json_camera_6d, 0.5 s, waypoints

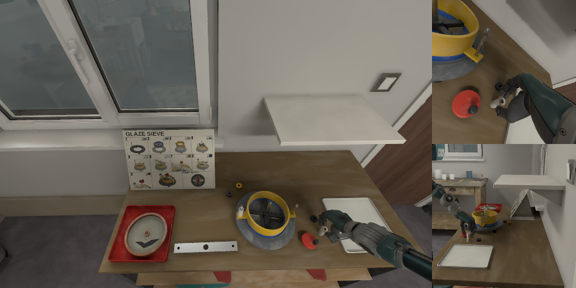R 438 338 742, 1 70 71, -3 -71 70, 24, tips 15 27 124, 24 65 125, 7 65 125, -10 40 66, -21 39 60. Base. Camera 820, 0 -71 -71
{"arm": {"position": [0.438, 0.338, 0.742], "rotation": [-1.000, 0.027, -0.013, -0.028, -0.709, 0.705], "gripper": 0.024, "thumb": [0.015, 0.027, 0.124], "index": [0.024, 0.065, 0.125], "middle": [0.007, 0.065, 0.125], "ring": [-0.010, 0.040, 0.066], "little": [-0.021, 0.039, 0.060]}, "base": [0.000, 0.000, 0.000]}

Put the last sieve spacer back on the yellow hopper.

{"arm": {"position": [0.438, 0.344, 0.747], "rotation": [-1.000, 0.027, -0.012, -0.028, -0.710, 0.704], "gripper": 0.012, "thumb": [0.015, 0.028, 0.124], "index": [0.024, 0.056, 0.125], "middle": [0.007, 0.057, 0.125], "ring": [-0.010, 0.040, 0.066], "little": [-0.021, 0.039, 0.059]}, "base": [0.000, 0.000, 0.000]}
